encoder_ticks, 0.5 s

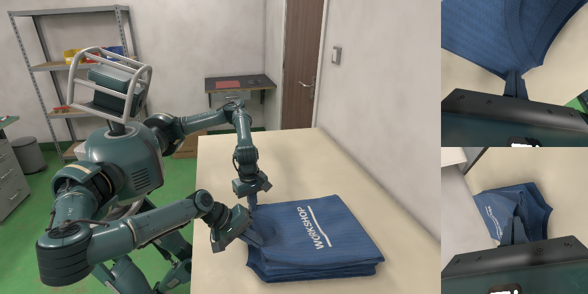R joints 111 46 -113 119 -123 49 -24, 528 -116 897, 66 28 -69, -64 -27 -72, 2. L joints 106 21 -104 95 -81 84 -159, 470 65 866, 8 7 -99, -76 -65 -10, 0. Torso joints 258. Base. Camera 654 -660 1467, -33 83 -44, 94 35 -6
3308,2575,764,3400,643,2610,1774,2,3257,2292,870,3123,1128,3004,244,0,258,0,0,2048

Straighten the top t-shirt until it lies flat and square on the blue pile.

3309,2575,764,3400,643,2610,1774,0,3281,2290,872,3114,1173,3000,407,20,258,0,0,2048
